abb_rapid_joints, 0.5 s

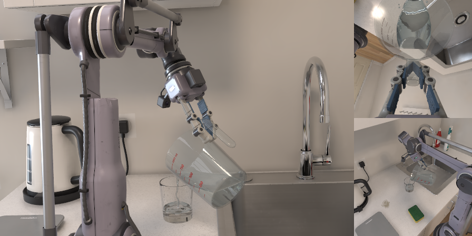R joints 9 7 94 -27 109 122, 332 -154 218, -38 -38 -84, 70 -71 0, 14. Camera -575 -153 430, 98 7 -19, 6 -100 -5
MoveAbsJ [8.6,7.4,94.3,-27.2,108.8,122.0], vmax, fine, tool0;
g_MoveTo 14.3;

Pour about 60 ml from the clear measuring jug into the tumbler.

MoveAbsJ [8.0,8.1,94.3,-28.1,109.9,122.1], vmax, fine, tool0;
g_MoveTo 0.0;
